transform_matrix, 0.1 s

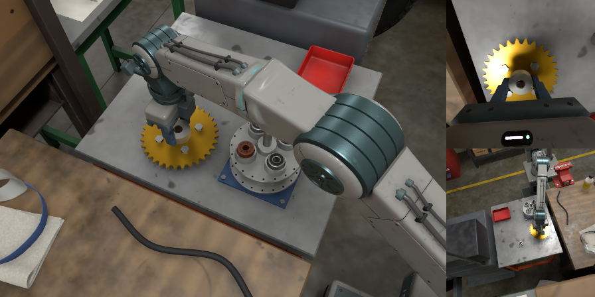R 702 -161 9, -1 0 -100, 1 -100 0, 50. Camera 383 213 702, 26 -46 -85, -90 -44 -4
matrix: 1.000 0.010 -0.007 0.702 0.010 -1.000 0.004 -0.161 -0.007 -0.004 -1.000 0.009; gripper: 0.050

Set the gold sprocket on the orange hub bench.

matrix: 1.000 0.009 -0.006 0.701 0.009 -1.000 0.003 -0.161 -0.006 -0.003 -1.000 0.007; gripper: 0.040
